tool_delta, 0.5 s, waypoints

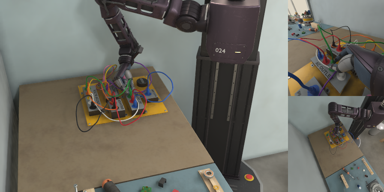R -67 775 1230, 42 76 -49, -78 2 -63, 0, tips 17 30 105, 13 48 106, 5 37 53, -9 36 47, -18 35 43. Base. Camera 829, -1 55 84, 100 1 0

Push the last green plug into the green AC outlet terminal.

R501500497501500499500t497517494i503482493m500500500r500500501l500500500 B500500500
